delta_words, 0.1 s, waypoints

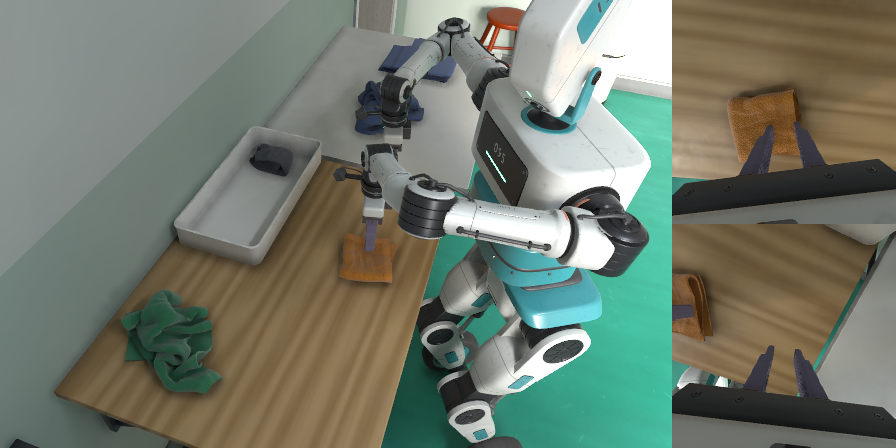R 182 919 1132, 7 100 -3, 11 2 99, 36. L 114 960 914, 1 100 -1, 10 0 99, 37. Base. Camera 1788, 2 70 71, 100 -3 0

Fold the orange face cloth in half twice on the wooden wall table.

R left 1 tipaway 1 L left 1 down 24 away 1 tipaway 1 B500500500
